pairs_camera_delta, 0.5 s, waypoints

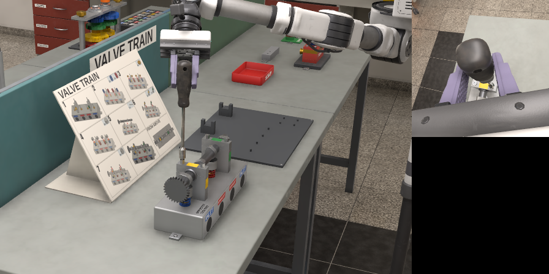R -47 -120 1489, -2 90 -44, -100 -3 -2, 32. Base. Camera 1671, 3 -92 -39

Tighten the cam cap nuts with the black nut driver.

position x=-1 y=+5 z=+3 grip=-32 | base forward=+0 left=+0 turn_left=+0.0
